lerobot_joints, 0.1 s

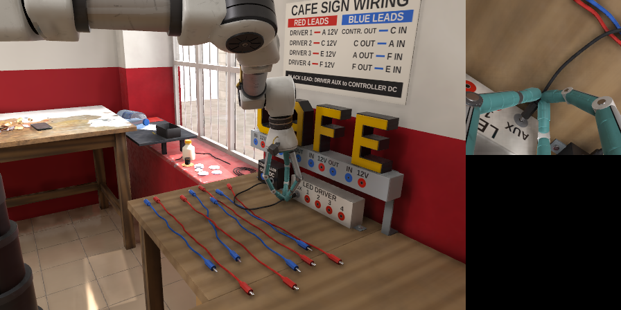R joints 93 24 -120 81 90 -57 -37, 690 -137 24, 12 0 -99, -8 100 -1, 0, tips 0 -10 199, 2 2 199, -5 4 197. Torso joints 393. Base. Camera 54 -809 433, 54 78 -30, 82 -57 0
{"j1.pos": 92.8, "j2.pos": 24.3, "j3.pos": -120.4, "j4.pos": 80.9, "j5.pos": 90.1, "j6.pos": -57.3, "j7.pos": -36.8, "grip.pos": 0, "thumb_x.pos": 0.0, "thumb_y.pos": -9.8, "thumb_z.pos": 198.8, "index_x.pos": 2.0, "index_y.pos": 2.2, "index_z.pos": 199.4, "middle_x.pos": -5.2, "middle_y.pos": 3.9, "middle_z.pos": 197.1, "t1.pos": 392.9, "forward.pos": 0.0, "left.pos": 0.0, "turn_left.pos": 0.0}

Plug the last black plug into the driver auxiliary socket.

{"j1.pos": 93.4, "j2.pos": 25.0, "j3.pos": -120.9, "j4.pos": 82.4, "j5.pos": 87.8, "j6.pos": -55.9, "j7.pos": -34.9, "grip.pos": 5, "thumb_x.pos": 0.0, "thumb_y.pos": 5.2, "thumb_z.pos": 193.3, "index_x.pos": -17.5, "index_y.pos": -10.3, "index_z.pos": 189.4, "middle_x.pos": 8.8, "middle_y.pos": -5.1, "middle_z.pos": 191.1, "t1.pos": 392.5, "forward.pos": 0.1, "left.pos": -0.1, "turn_left.pos": 0.0}
